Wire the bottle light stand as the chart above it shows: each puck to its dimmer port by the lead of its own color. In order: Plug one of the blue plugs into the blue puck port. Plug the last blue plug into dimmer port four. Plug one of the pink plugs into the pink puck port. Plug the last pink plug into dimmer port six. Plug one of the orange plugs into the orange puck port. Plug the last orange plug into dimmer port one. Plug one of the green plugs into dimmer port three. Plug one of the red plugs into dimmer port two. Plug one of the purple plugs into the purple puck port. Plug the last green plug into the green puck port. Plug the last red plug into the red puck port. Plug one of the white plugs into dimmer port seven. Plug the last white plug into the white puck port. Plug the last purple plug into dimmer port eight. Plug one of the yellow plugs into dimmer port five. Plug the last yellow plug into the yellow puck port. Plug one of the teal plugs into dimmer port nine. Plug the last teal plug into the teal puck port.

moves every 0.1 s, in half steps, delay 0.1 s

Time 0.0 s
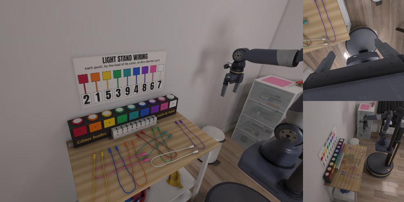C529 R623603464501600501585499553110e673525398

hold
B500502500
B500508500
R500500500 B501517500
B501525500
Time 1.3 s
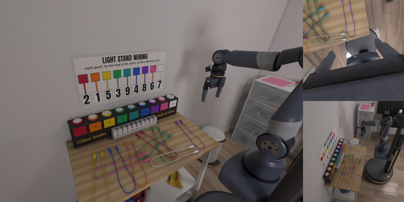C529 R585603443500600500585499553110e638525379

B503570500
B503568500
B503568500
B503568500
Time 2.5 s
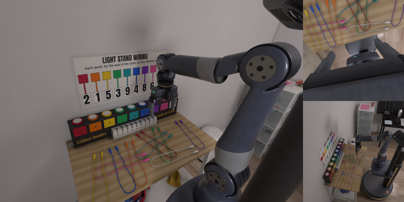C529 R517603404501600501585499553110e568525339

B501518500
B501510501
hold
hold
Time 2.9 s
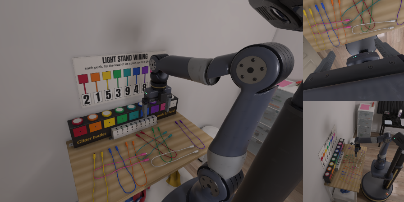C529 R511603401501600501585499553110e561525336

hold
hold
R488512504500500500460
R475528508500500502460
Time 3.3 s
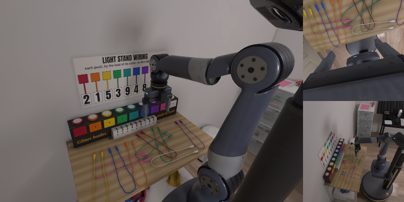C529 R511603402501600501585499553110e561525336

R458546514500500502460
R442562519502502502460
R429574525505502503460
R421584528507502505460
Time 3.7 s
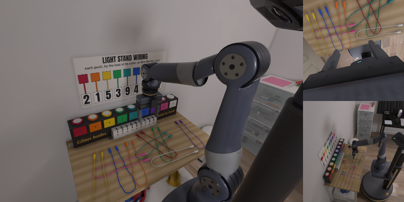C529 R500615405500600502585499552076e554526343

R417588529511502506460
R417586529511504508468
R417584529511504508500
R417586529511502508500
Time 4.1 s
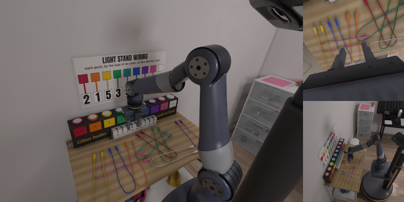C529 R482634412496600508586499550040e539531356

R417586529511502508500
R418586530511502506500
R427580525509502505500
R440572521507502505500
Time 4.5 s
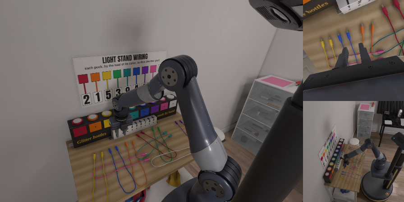C529 R464653418492598516587499549031e522541366

R460556514
R481538509
R492518503
hold
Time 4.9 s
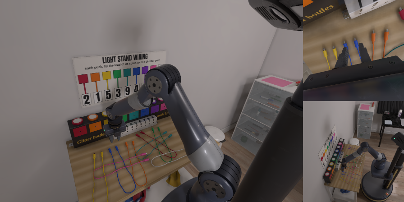C529 R456665421491598518588499548031e512550372

R502498500
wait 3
R504496499
hold
hold
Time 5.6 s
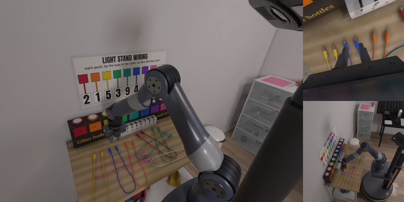C529 R456665421490598518587500549031e511550372

hold
R508504499
R514514498
R512528498
R510542499
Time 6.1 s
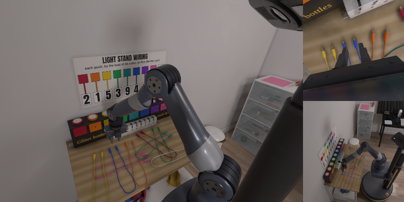C529 R457666420490598518587500549031e512550372

R506546499
R502544500
R502536500
R502524500
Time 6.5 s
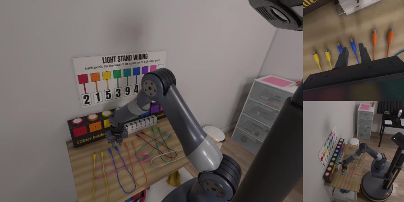C529 R458676420490598518587500549031e508555375

hold
R502502500
hold
R502498500500500502470
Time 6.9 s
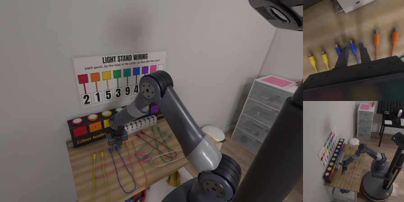C529 R458680420490598518587500549031e507557376

hold
R502498500500500500500
hold
hold
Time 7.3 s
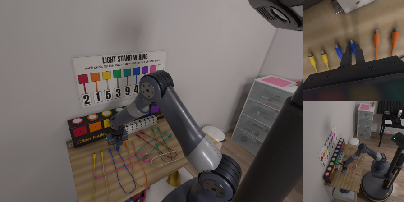C529 R458680420490598518587500549012e507557376

hold
hold
hold
R502482498
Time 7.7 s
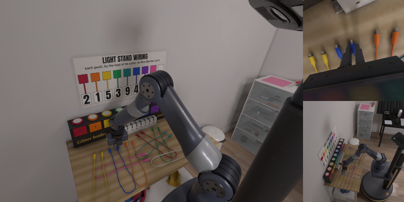C529 R458680420490598518587500549012e507557376

R502460498
R502434500
R504414497
R504396497500498500500
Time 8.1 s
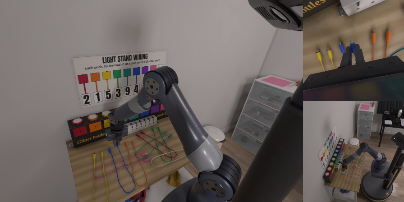C529 R458669420490598518587500549012e510552374

R503382495
R505378495500498500500
R506382497
R508382501500498500500
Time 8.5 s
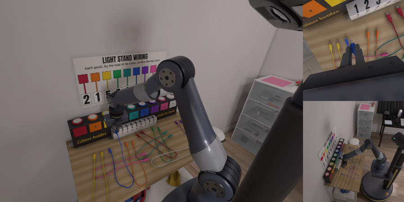C529 R459644419489598518587500550012e520542366

R515392508
R532420526500498500500
R551452547
R566490565500498500500
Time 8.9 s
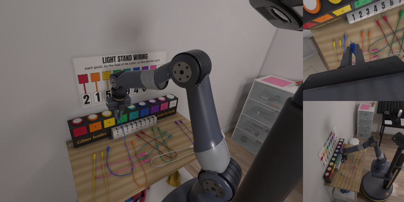C529 R464623423489598518586500551012e529535361

R576520578500498500500
R579536581500498500500
R579538583
R579538581502498500500
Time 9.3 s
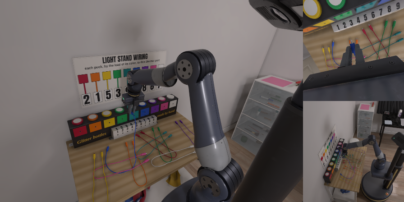C529 R480628440488598517585501552012e534536367

R579538579
R579540581502498500500
R575544582
R555548573
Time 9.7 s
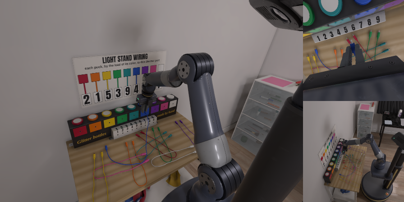C529 R498637458488598518584500554012e538540378

R535554561
R514548542
R499534522
R495518509
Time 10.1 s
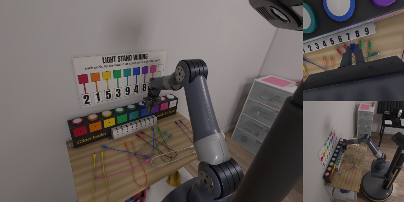C529 R504648470489598518584500554012e539548390

R498504500500498500500
hold
hold
R502498498
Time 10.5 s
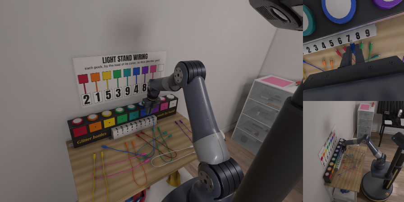C529 R503650471489598518584500555012e538550392

hold
hold
hold
hold
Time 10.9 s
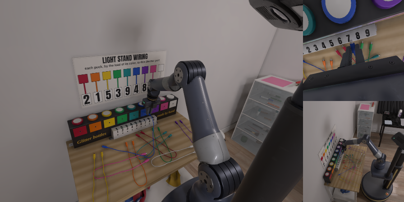C529 R503650470489598518584500555012e538550392

hold
hold
hold
R498506502
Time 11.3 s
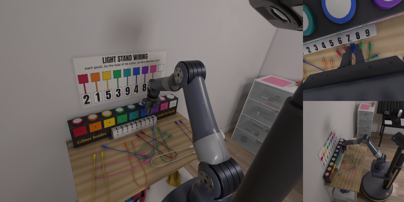C529 R503650470489598518584500555012e538550392

R495512507500502500500
R494514511
R494514513
R494510513
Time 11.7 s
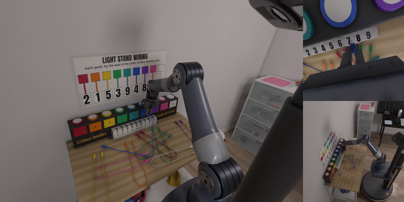C529 R502652472489598518584500554012e537552394

R492504513
R494502511
R496500511
R495498509
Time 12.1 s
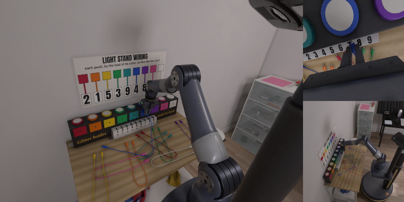C529 R500654475489598518584500554012e536555396

R495498509
R494498511
R492498511
R490498516
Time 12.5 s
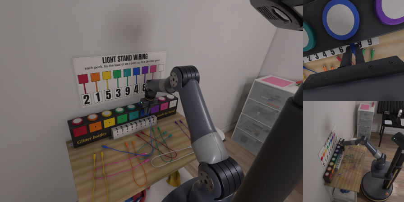C529 R500654477489598517584500554012e535557397

R488498516
R490500514
hold
R498500502
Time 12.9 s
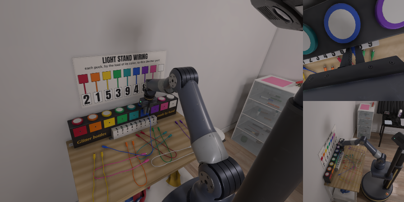C529 R499654478490598516584500554012e534558399

R502500498
R501500496
hold
R501498496
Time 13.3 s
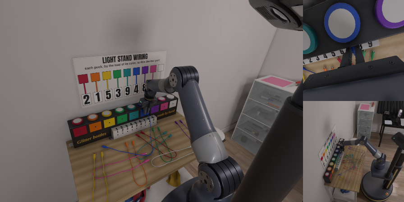C529 R499654478489598518584500554012e535557398

hold
R501498496500500500511
hold
R502498498
hold
R502496500
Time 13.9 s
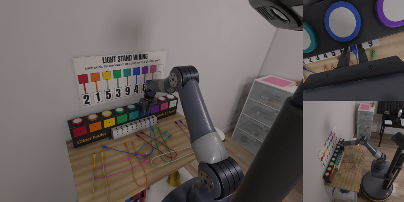C529 R499654478489598518584500554023e535557398

R503482495
R501468490500500500507
R486466474500498500500
R468474458500492500500
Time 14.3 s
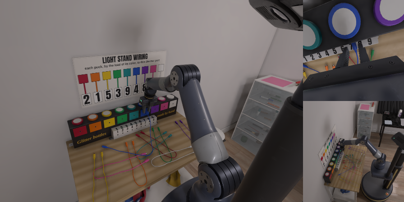C529 R499649476489598518584500554030e535555396

R447492441500484500500
R429512428500476500500
R420524425500470500500
R416530422500466500500
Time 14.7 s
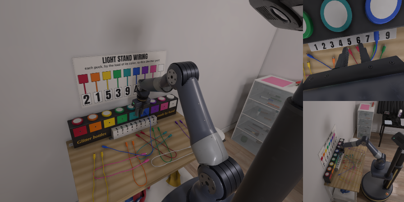C529 R485649463487598516576499565030e531551389

R413532420498462500500
R416532422498460502500
R417532421500460502500
R418530423500462500500
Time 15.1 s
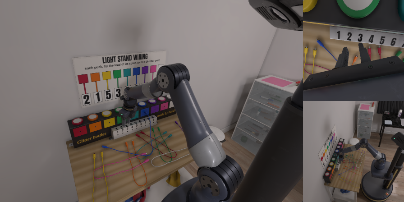C529 R466657446483598511554500584030e522552385

R415530420500464500500
R418532423500468502500
R427530432498474502500
R441530444498480500500
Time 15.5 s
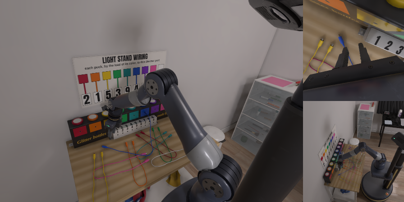C529 R447664429480598507530499595030e511556380

R460530461500488500500
R479528479
R495514493
hold
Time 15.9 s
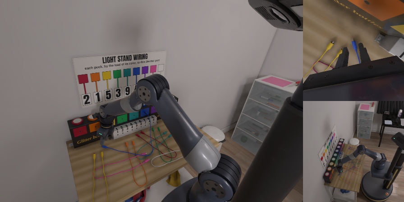C529 R439671422480598505523500597030e504561378

hold
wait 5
R502498502
hold
hold
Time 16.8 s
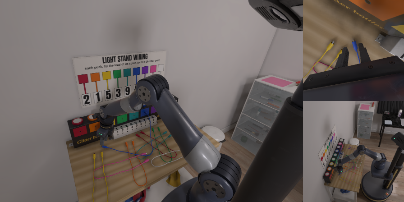C529 R439671422480598505523500597030e504561378

hold
R504506499
R504518499
R504530501500502500500
R504534501
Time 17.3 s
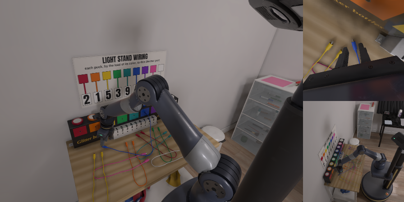C529 R439673422480598505523500597030e503563379

R504530501
R504522499
R502512500
hold
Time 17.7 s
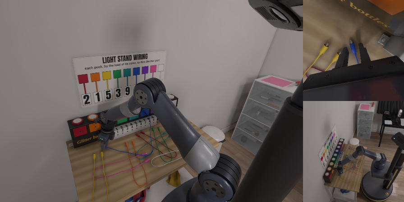C529 R439680423480598505524500597030e501566380

hold
R502498500500500502470
hold
R502498500500500500500
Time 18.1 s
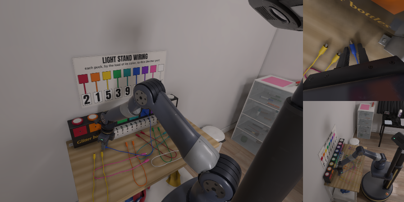C529 R439680423479598505524500597020e501566380

hold
hold
hold
hold
hold
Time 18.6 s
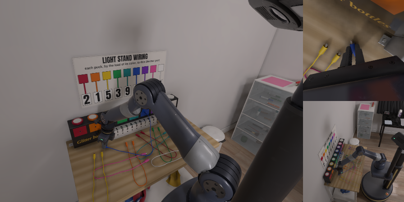C529 R439680423480598505524500597011e501567380

R503480495
R507460495500502500500
R520442501500508500500
R536438511500518500500
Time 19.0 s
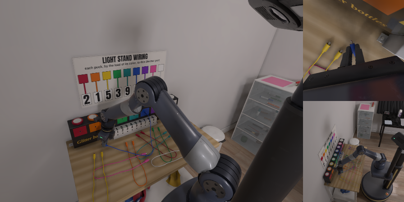C529 R440675422480598505525500597011e503564379

R558450526500530500500
R581466541500540500500
R599482552500552500500
R610492560500560500500
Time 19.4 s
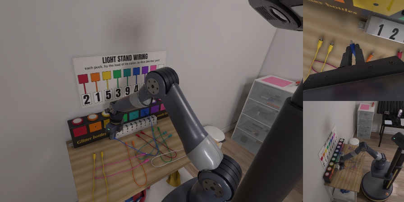C529 R455665429481598511549500587011e512554378

R608502563500558500500
R607506565502554500500
R581518557502538500500
R556530550500522500500
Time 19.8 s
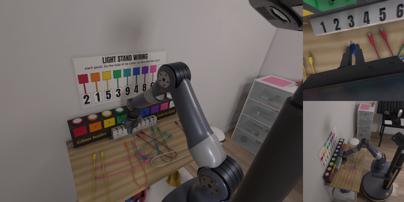C529 R477666442487598518580500560011e522550383

R526536539500510500500
R504534524
R495520509
hold
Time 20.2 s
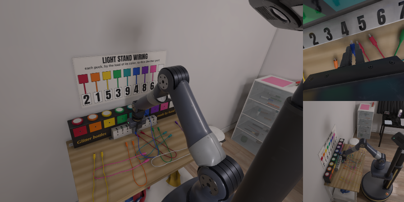C529 R482674450488598518584500554011e523555390

hold
R502498500
hold
R499500504500502500500
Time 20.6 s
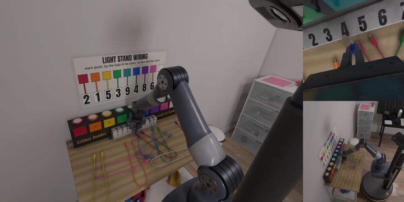C529 R482674450488598518584500554011e523556390

R495500507
R493500509
R495500509
R495498509
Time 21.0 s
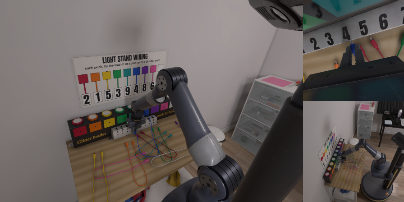C529 R481674451488598518585500553011e522557391

R495498509
R494498513
R492498513
R490498516
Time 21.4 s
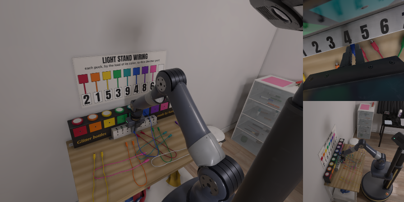C529 R480674453489598517584500554011e521559392

R490498518
hold
hold
R499498504
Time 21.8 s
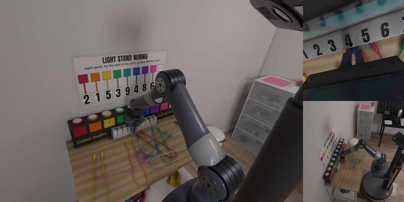C529 R479674454489598517584500554011e521560392

R502498498
R504498497
R504498497
hold
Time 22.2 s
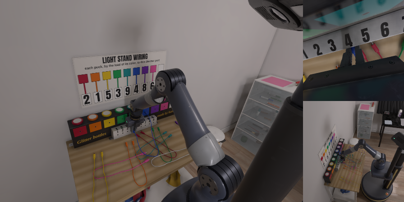C529 R479674454488598518584500554011e521559392

hold
R504498497500500500512
hold
hold
